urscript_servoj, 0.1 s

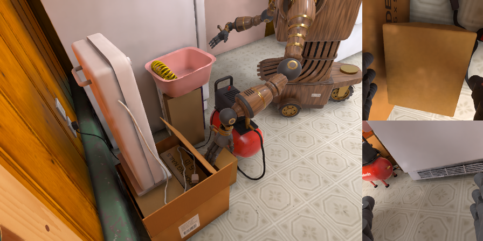R joints 12 35 57 113 -86 9, 535 -356 300, 33 91 -24, 83 -40 -39, 126, tips 0 -75 145, 23 74 147, 0 74 147, -23 74 147. L joints 7 56 48 57 -64 11, 401 769 212, 12 12 -99, -69 -70 -17, 126, tips 0 73 145, 23 -71 147, 0 -71 147, -23 -71 147. Torso joints 239. Camera 323 1490 1099, 25 -71 -66, -97 -23 -13
servoj([0.2032, 0.6191, 0.9927, 1.9713, -1.4939, 0.1496]) # right
rq_move(0) # right
set_thumb([0.000, -0.075, 0.145]) # right
set_index([0.023, 0.074, 0.147]) # right
set_middle([0.000, 0.074, 0.147]) # right
set_ring([-0.023, 0.074, 0.147]) # right
servoj([0.1158, 0.9747, 0.8397, 1.0007, -1.1109, 0.1910]) # left
rq_move(0) # left
set_thumb([0.000, 0.073, 0.145]) # left
set_index([0.023, -0.071, 0.147]) # left
set_middle([0.000, -0.071, 0.147]) # left
set_ring([-0.023, -0.071, 0.147]) # left
set_torso([0.239])

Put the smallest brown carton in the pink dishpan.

servoj([0.2035, 0.6189, 0.9918, 1.9713, -1.4943, 0.1491]) # right
servoj([0.1621, 0.9344, 0.7655, 0.9626, -1.0828, 0.1481]) # left
set_thumb([0.000, 0.073, 0.146]) # left
